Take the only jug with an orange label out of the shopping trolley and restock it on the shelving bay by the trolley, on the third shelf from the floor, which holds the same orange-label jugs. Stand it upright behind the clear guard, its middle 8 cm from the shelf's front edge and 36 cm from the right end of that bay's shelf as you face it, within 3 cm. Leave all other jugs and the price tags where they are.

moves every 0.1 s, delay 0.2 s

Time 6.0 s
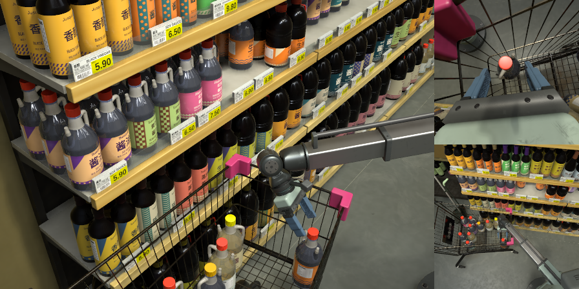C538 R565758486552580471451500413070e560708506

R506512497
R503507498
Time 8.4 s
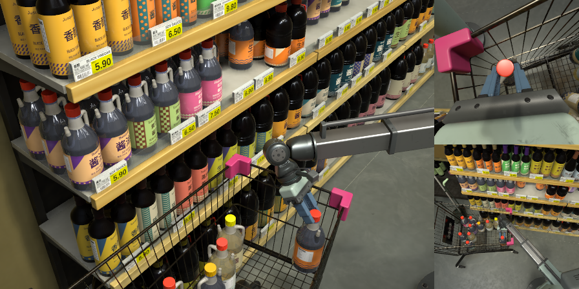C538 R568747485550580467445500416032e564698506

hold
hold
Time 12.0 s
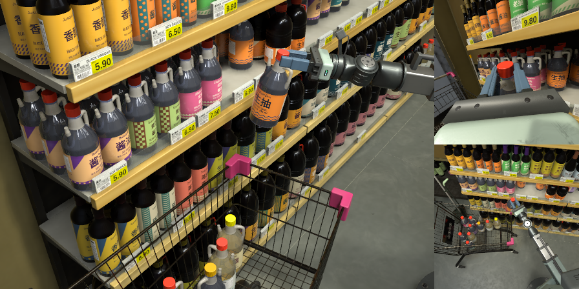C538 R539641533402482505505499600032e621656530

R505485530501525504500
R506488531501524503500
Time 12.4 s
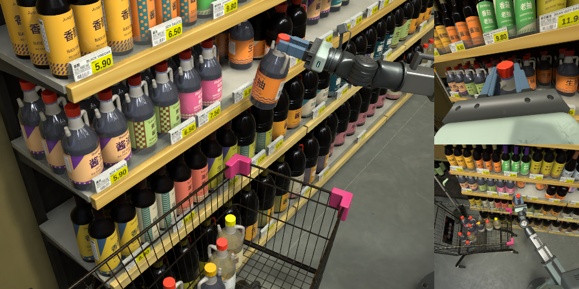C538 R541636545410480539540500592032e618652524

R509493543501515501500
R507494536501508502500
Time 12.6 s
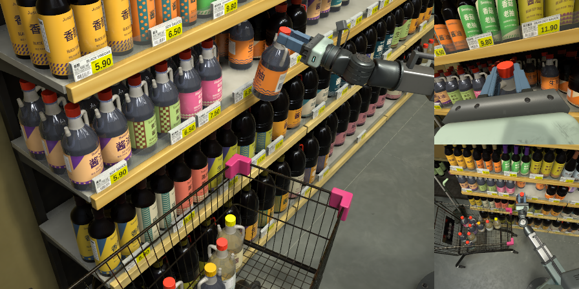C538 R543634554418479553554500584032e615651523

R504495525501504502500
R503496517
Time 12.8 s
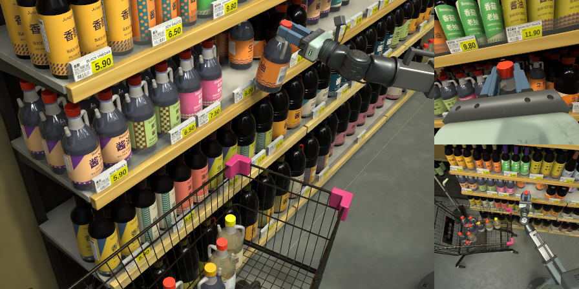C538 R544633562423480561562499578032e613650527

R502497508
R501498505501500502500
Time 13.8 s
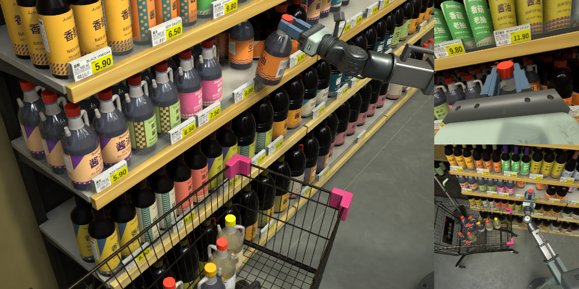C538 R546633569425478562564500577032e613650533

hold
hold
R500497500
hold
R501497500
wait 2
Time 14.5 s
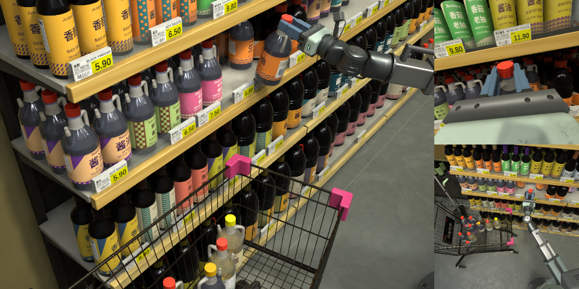C538 R546633569425478562564500577032e613650533

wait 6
R498498502499501499500
R495499504498501497500
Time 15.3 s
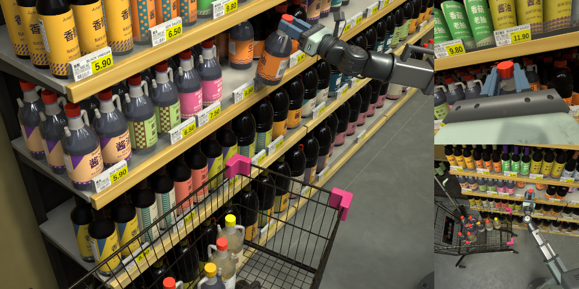C538 R546633569425478562564500577032e613650533

R493499505497500496500
R493498506496499496500
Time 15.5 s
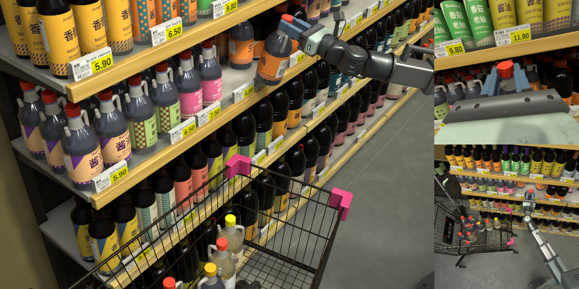C538 R546633569425479563564500576032e613650533

R494498506496500496500
R494499506496500495500
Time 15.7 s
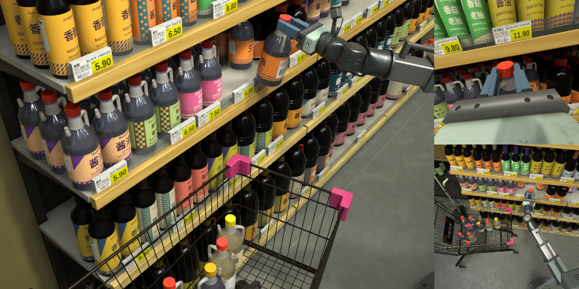C538 R544633571425484564565500576032e612648533

R493500505496500495500
R492499506496500496500
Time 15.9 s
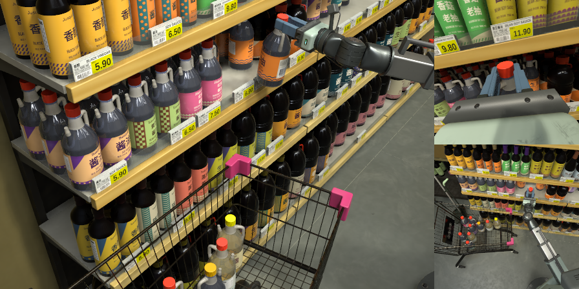C538 R543633572424489564564500577032e611645534

R488498509498500497500
R485498513
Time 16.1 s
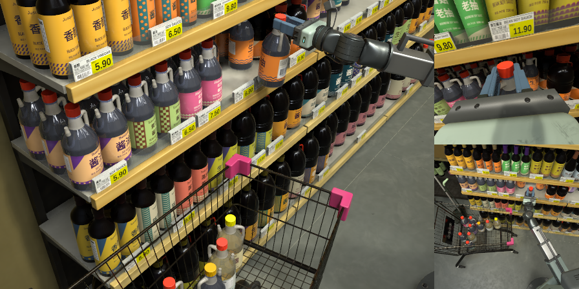C538 R541634573424495564564500577032e610642535

R483498515500500500500
R483499515
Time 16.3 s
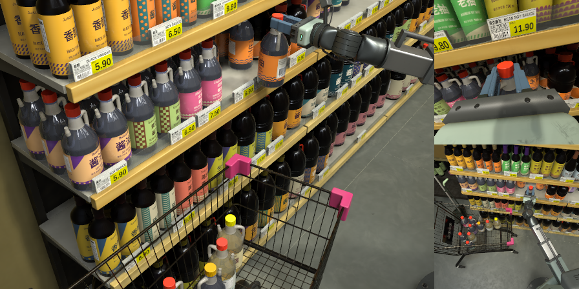C538 R539634575424499564564500576032e607641536

R483498514
R483498514
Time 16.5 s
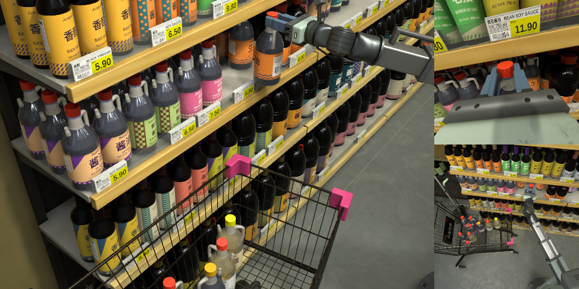C538 R535634578424499564564500576032e604640539

R484498514
R484498514
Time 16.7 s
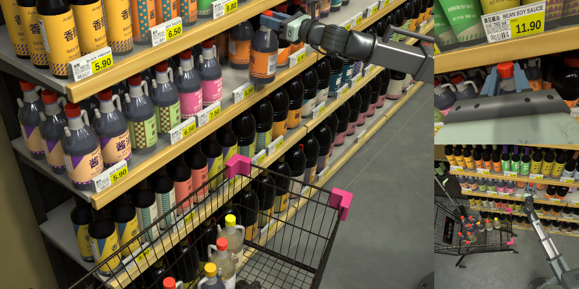C538 R533634580424499564564500576032e600640542

R483497514501500501500
R483497514502500502500
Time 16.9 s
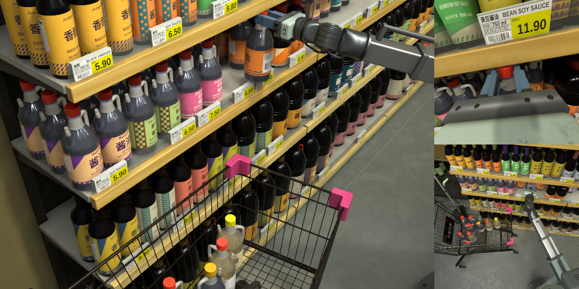C538 R528634584424499564564500576032e597640544

R485497513502500502500
R486498512502500502500
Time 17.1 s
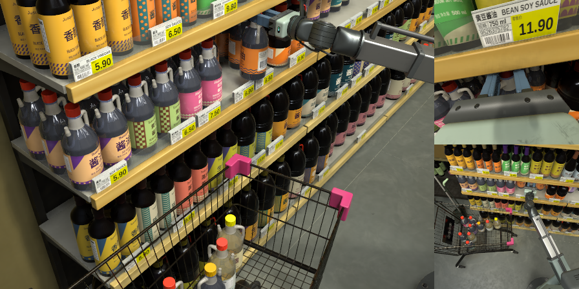C538 R525634587424499564564500576032e593640547

R489502510
R491508508500500500500
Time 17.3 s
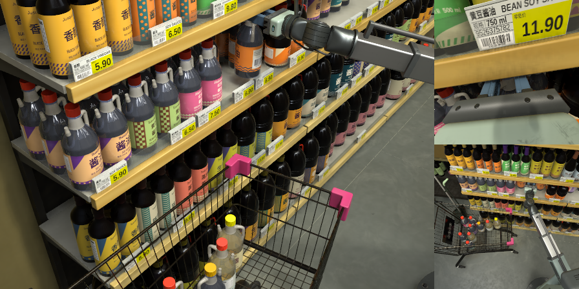C538 R521633590424497564564500576032e590640550

R494513505499500499500
R496515503499500499500
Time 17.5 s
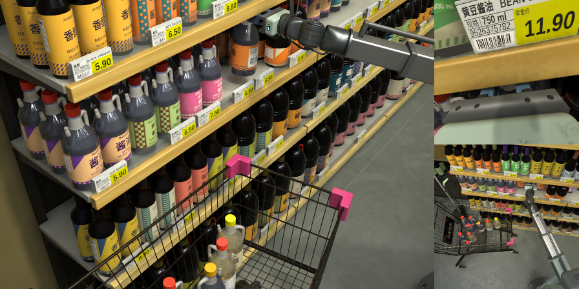C538 R519634592424496564564500576032e587641552

R498516502499500499500
R498516502499500499500
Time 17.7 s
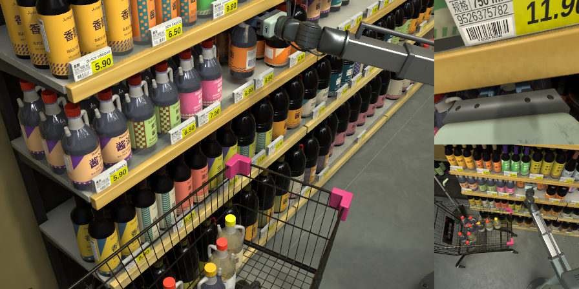C538 R517637593424498564564500576032e586643553

R499514501
R500509501
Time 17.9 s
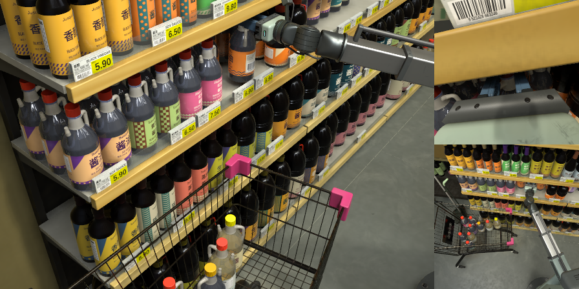C538 R517640594424499564564500576032e585646553

R501503500
hold
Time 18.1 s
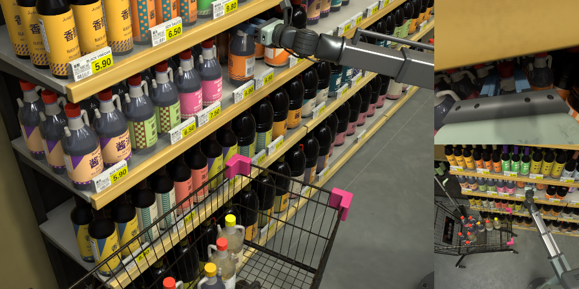C538 R516644594424501564564500576032e585648553

hold
R500501500500500499524
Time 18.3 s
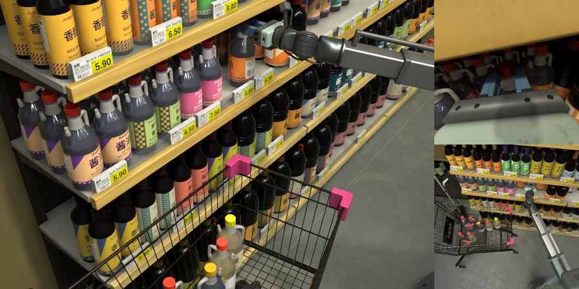C538 R516645594424500564564500576032e585649553

hold
R500501500500500500500
hold
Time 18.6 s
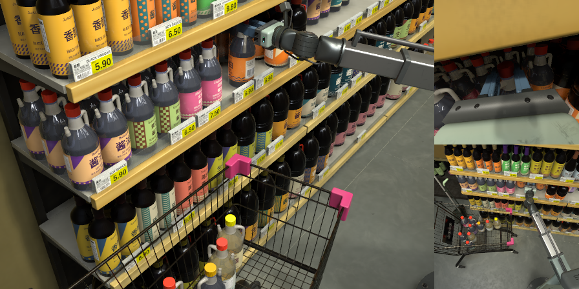C538 R516645594423501564564500577032e585649553

hold
hold
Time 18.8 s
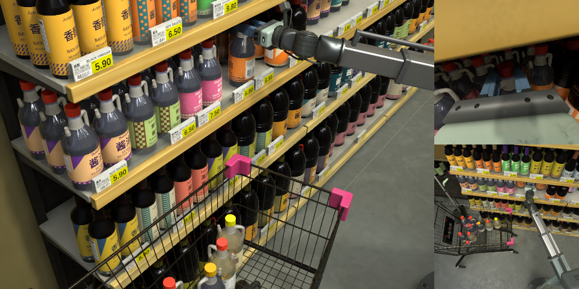C538 R516645594424501564564500576032e585649553

hold
hold
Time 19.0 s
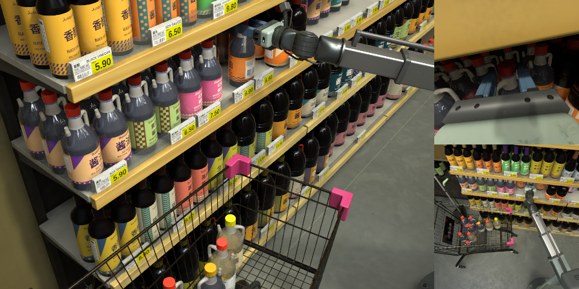C538 R516645594423501564564500577044e585649553

R504499497
R511499491
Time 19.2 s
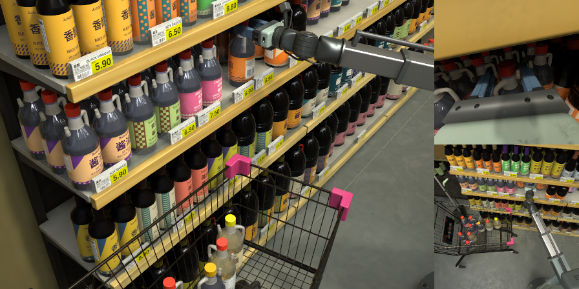C538 R516645594423501564564500577056e585649553

R519498484
R524498480
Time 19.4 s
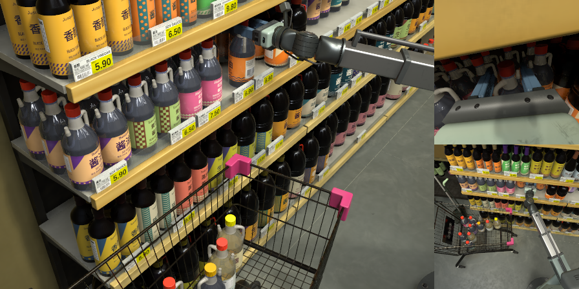C538 R517645593423501564564500577056e585649553

R529497476499500499500
R532497473
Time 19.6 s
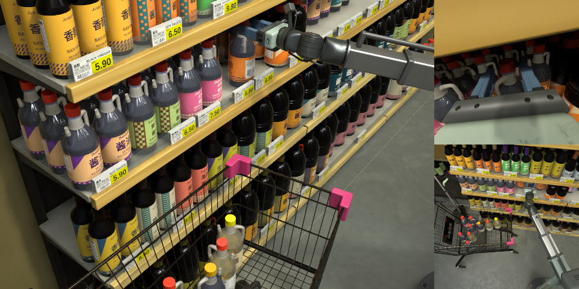C538 R520645590423501564564500577056e589649550

R535496470499500498500
R534497471498500498500
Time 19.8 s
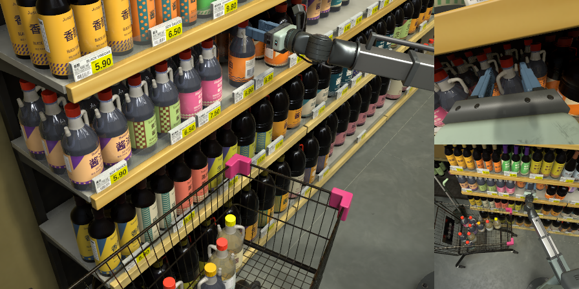C538 R526644586423501564564500577056e595648546

R530497475498500498500
R526497478
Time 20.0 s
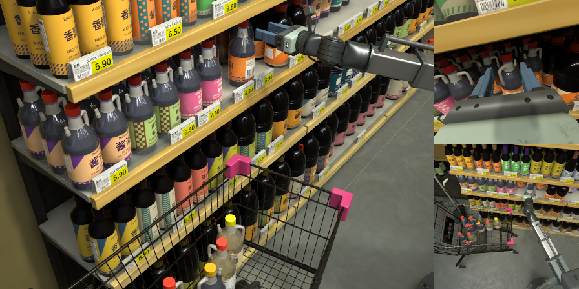C538 R532644581423502564564500577056e602647540

R516498486499500499500
R508499493
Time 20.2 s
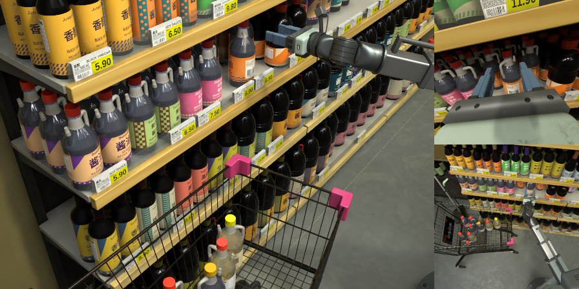C538 R540643574424505564564500577056e609646536

hold
hold
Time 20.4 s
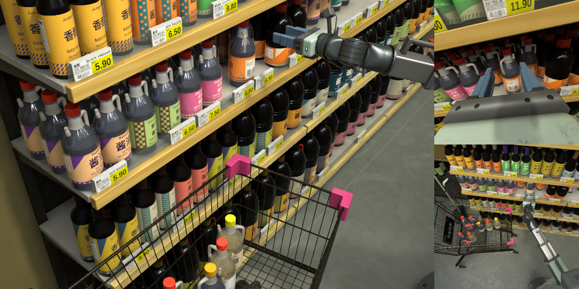C538 R544642570424506564564500577056e613645533

hold
hold
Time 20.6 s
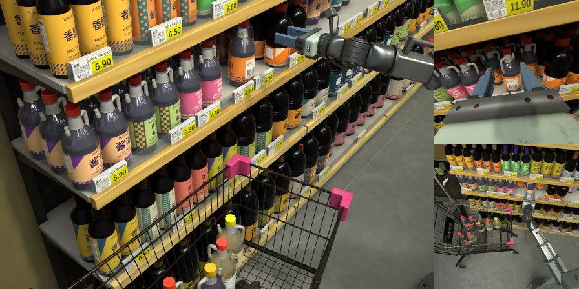C538 R545642570424506564564500577056e613645533

hold
R499500500
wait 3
